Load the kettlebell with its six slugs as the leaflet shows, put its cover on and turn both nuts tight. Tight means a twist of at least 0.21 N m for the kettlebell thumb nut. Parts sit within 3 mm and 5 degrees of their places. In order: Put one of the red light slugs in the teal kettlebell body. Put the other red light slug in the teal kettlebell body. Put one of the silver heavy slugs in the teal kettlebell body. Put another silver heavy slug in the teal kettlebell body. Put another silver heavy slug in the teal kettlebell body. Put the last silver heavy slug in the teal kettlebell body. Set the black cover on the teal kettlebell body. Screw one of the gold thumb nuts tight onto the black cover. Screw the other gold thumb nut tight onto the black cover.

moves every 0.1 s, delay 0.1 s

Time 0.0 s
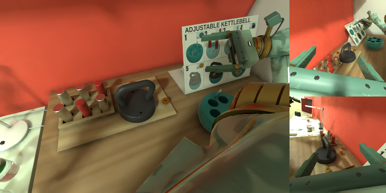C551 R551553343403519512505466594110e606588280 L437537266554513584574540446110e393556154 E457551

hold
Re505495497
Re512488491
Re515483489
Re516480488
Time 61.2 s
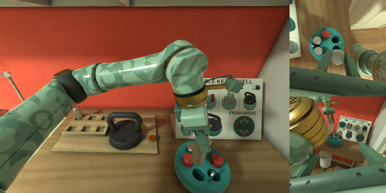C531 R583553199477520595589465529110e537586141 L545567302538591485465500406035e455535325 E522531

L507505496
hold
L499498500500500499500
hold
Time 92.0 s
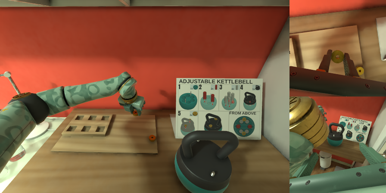C531 R583553200477520595589465529110e538586141 L494596370514592536593500462031e419550321 E522531

L519492451
L518492450499499500500
L517493450499498501500
L516493450
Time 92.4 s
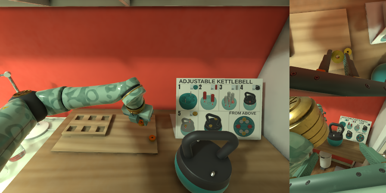C531 R583553200477520595589465529110e538586141 L501593348513592536593501464031e422548323 E522531

L515492449499499500500
L515492449499498500500
L517492450499498500500e528487506
L521492452499498500500e536480506
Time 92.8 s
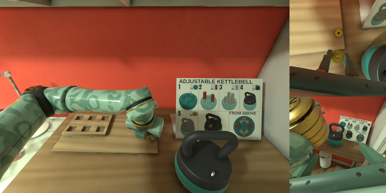C531 R583553200477520595589465529110e538586141 L508590327512593536594500467031e431545325 E522531

L526491454499497500500e545480505
L530491458499496500500e551483502
L534491462500496500500e555481497
L538491464500496500500e557483493
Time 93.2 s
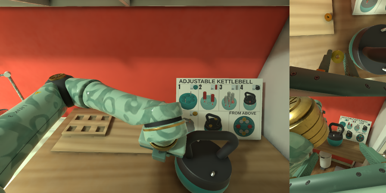C531 R583553200477520595589465529110e537586141 L520586309510593536596500472031e452536326 E522531

L540492466500496500500
L542492469500496500500
L542493473500496499500e549490481
L541495477500497499500e543489479
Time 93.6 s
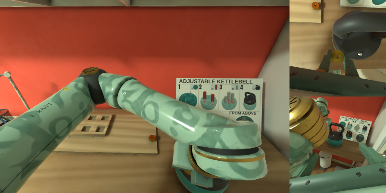C531 R583553200477520595589465529110e537586141 L538583296507593537598501478031e476531319 E522531

L535499484500498499500e534494481
L527503491500499499500
L516504497
hold
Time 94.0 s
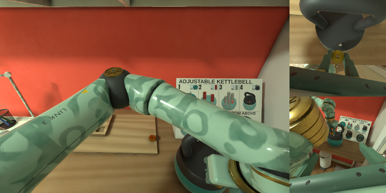C531 R583553200477520595589465529110e537586141 L550584291506593537598501481031e488530313 E522531

hold
L500499500
hold
hold
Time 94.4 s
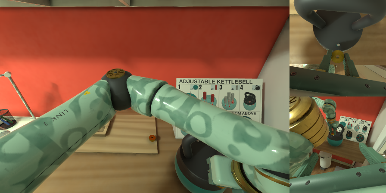C531 R583553200477520595589465529110e537586141 L551584291507593537598500480031e488530313 E522531

L500500509
L501501518500500499500
L502503518
L502504513
